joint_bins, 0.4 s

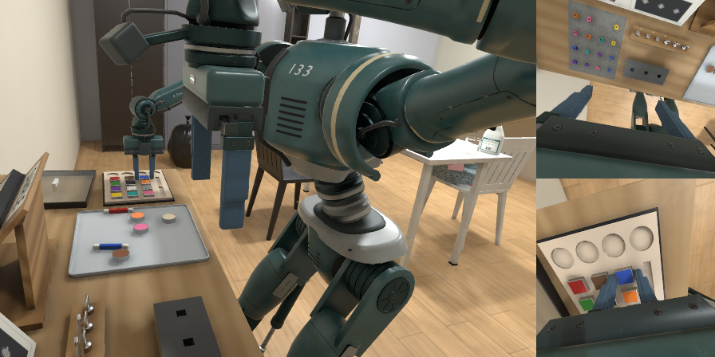R joints 96 91 -119 104 -96 67 -77, 333 -494 26, 0 0 -100, -100 0 0, 33. L joints -20 112 42 121 118 -96 44, 333 316 309, 0 0 -100, 0 -100 0, 110. Torso joints 367. Base. Camera 428 661 455, -38 -86 -34, -92 37 9

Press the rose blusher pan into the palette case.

131 128 138 144 126 143 143 101 128 128 128 128 128 128 128 255 128 128 128 128
